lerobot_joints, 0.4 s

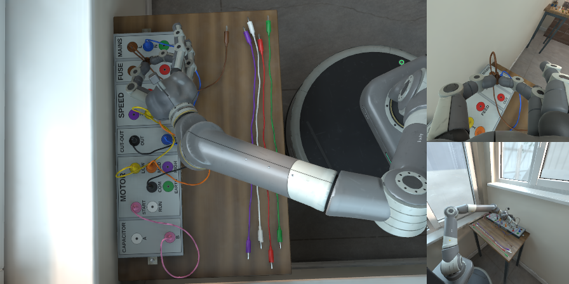R joints -39 47 -78 96 -25 45 149, 619 -352 166, 8 -88 -47, -99 -13 7, 3, tips 0 -15 159, 30 95 176, 0 11 161, -30 95 176. Torso joints 506. Base. Camera 614 11 1373, -4 -11 -99, -90 43 -1
{"j1.pos": -39.3, "j2.pos": 46.9, "j3.pos": -77.6, "j4.pos": 95.9, "j5.pos": -25.4, "j6.pos": 44.8, "j7.pos": 148.6, "grip.pos": 2, "thumb_x.pos": 0.0, "thumb_y.pos": -15.5, "thumb_z.pos": 159.3, "index_x.pos": 30.3, "index_y.pos": 94.6, "index_z.pos": 176.1, "middle_x.pos": 0.0, "middle_y.pos": 11.3, "middle_z.pos": 160.8, "ring_x.pos": -30.3, "ring_y.pos": 94.9, "ring_z.pos": 176.3, "t1.pos": 506.1, "forward.pos": 0.0, "left.pos": 0.0, "turn_left.pos": 0.0}

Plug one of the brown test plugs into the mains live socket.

{"j1.pos": -29.6, "j2.pos": 51.5, "j3.pos": -71.0, "j4.pos": 86.8, "j5.pos": -22.9, "j6.pos": 45.2, "j7.pos": 148.1, "grip.pos": 0, "thumb_x.pos": 0.0, "thumb_y.pos": 4.5, "thumb_z.pos": 145.2, "index_x.pos": 30.3, "index_y.pos": 95.0, "index_z.pos": 175.9, "middle_x.pos": 0.0, "middle_y.pos": -17.0, "middle_z.pos": 140.3, "ring_x.pos": -30.3, "ring_y.pos": 95.5, "ring_z.pos": 175.5, "t1.pos": 506.2, "forward.pos": 0.0, "left.pos": 0.0, "turn_left.pos": 0.0}
